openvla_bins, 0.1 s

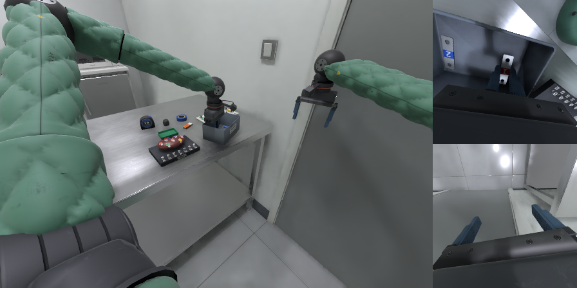R 385 -99 678, 0 83 55, -77 -35 53, 110. L -7 -59 798, 0 83 55, -47 49 -73, 19. Camera 429, 0 -83 -56

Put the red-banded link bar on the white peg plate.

128 128 128 128 128 128 255 128 113 119 128 129 128 0
